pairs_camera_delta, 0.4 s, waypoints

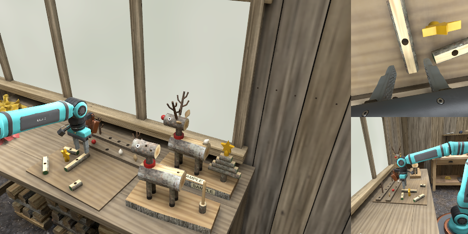R -450 153 1425, -2 87 50, -86 -27 43, 50. Base. Camera 930, 1 -86 -50

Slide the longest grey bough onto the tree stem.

position x=-1 y=+41 z=+23 rotation rx=+0.4 ry=+0.1 rz=-0.2 | base forward=+0 left=+0 turn_left=+0.0
